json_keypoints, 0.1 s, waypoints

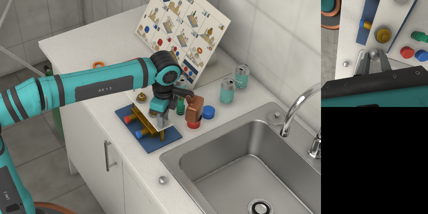R 539 115 108, 0 0 -100, 55 84 0, 25. Camera 318 -1035 1335, 13 70 -71, 99 -17 2
{"arm": {"points": [539.4, 115.3, 228.1, 527.0, 96.7, 108.1, 551.4, 134.1, 108.1]}}

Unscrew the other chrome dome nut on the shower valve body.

{"arm": {"points": [539.4, 115.2, 227.7, 539.2, 105.2, 107.7, 538.9, 125.2, 107.7]}}
